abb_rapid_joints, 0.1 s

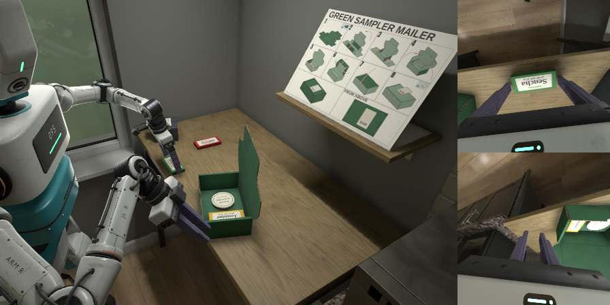R joints 65 43 -64 125 41 -101 77, 513 -192 144, 61 -11 -79, 18 98 0, 30. L joints 50 64 -58 120 61 -90 71, 432 316 28, 21 8 -97, -36 93 0, 128. Torso joints 382. Base. Camera 469 -744 775, 16 81 -56, 98 -17 2
T_ROB_R: MoveAbsJ [65.0,42.9,-63.9,125.2,40.7,-101.4,77.2], vmax, fine, tool0;
T_ROB_R: g_MoveTo 30.0;
T_ROB_L: MoveAbsJ [49.7,64.1,-57.9,119.8,60.9,-89.7,71.0], vmax, fine, tool0;
T_ROB_L: g_MoveTo 127.6;
Set_torso [381.9];
Set_base [0.0,0.0,0.0];

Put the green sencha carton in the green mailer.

T_ROB_L: MoveAbsJ [48.2,64.1,-58.6,119.1,59.3,-87.8,70.9], vmax, fine, tool0;
T_ROB_L: g_MoveTo 128.0;
